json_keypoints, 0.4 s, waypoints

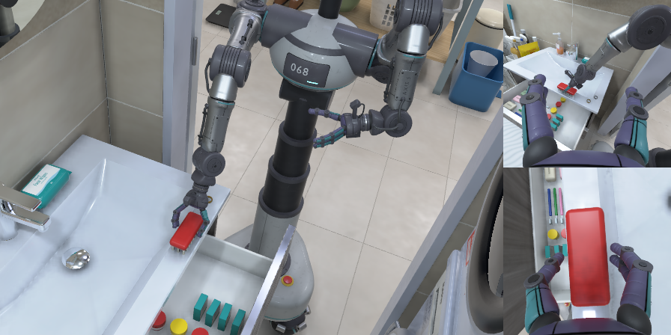R 475 -130 896, 53 -1 -85, -1 -100 0, 51, tips 0 -32 97, 8 30 97, -8 30 97. L 308 81 1177, 37 -90 -22, -92 -39 7, 83, tips 0 50 96, 8 -49 97, -8 -49 97. Camera 1209 181 1881, -70 -17 -69, -35 93 13
{"right": {"points": [411.4, -128.8, 998.1, 475.4, -94.1, 896.3, 474.7, -165.3, 896.5], "thumb": [0.0, -32.0, 97.1], "index": [7.6, 30.5, 97.3], "middle": [-7.6, 30.5, 97.3]}, "left": {"points": [263.3, 188.9, 1203.2, 260.5, 60.2, 1181.1, 355.1, 100.8, 1173.5], "thumb": [0.0, 50.0, 96.0], "index": [7.6, -49.4, 96.7], "middle": [-7.6, -49.4, 96.7]}}

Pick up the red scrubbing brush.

{"right": {"points": [412.5, -128.6, 994.2, 476.5, -97.9, 892.5, 475.9, -161.0, 892.6], "thumb": [0.0, -26.2, 95.8], "index": [7.6, 24.9, 96.1], "middle": [-7.6, 24.9, 96.1]}, "left": {"points": [263.2, 188.8, 1203.3, 260.4, 60.1, 1181.2, 355.0, 100.8, 1173.5]}}
